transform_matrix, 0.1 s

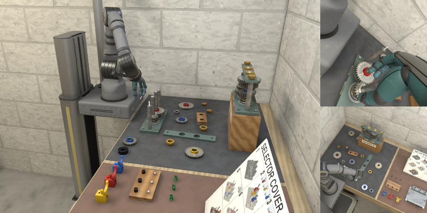R 240 -128 995, 0 0 -100, 28 96 0, 41, tips 12 12 105, 20 66 105, 5 66 105. Base. Camera 585 -1289 1478, -19 89 -41, 98 20 0
matrix: -0.960 0.278 0.005 0.240 0.278 0.960 0.000 -0.128 -0.004 0.001 -1.000 0.995; gripper: 0.041; thumb: 0.012 0.012 0.105; index: 0.020 0.066 0.105; middle: 0.005 0.066 0.105
base: 0.000 0.000 0.000

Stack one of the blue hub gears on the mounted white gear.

matrix: -0.901 0.433 -0.004 0.229 0.433 0.901 -0.002 -0.191 0.003 -0.004 -1.000 0.960; thumb: 0.012 0.013 0.105; middle: 0.006 0.066 0.105
